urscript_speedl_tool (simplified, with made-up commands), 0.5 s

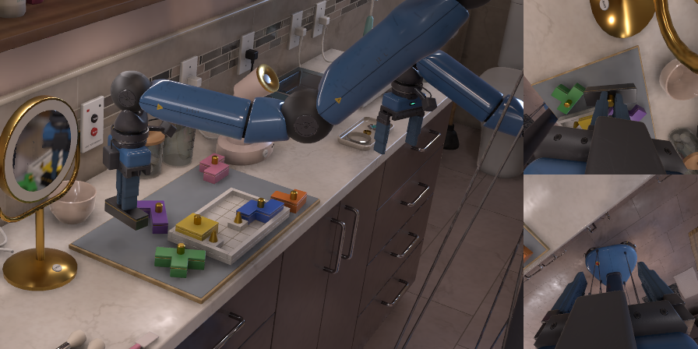R 390 791 1824, 0 100 0, 79 0 62, 94. L -178 809 1474, -1 100 0, -52 -1 86, 14. Base. Camera 1783, 4 44 90, 99 -10 0

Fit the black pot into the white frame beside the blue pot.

right: speedl(in_tool([0.000, 0.000, 0.000, 0.00, 0.00, 0.00]), a=5)
right: rq_move(0)
left: speedl(in_tool([-0.226, -0.049, -0.012, 0.01, 0.00, 1.36]), a=5)
left: rq_move(255)
set_base([0.000, 0.000, 0.000])
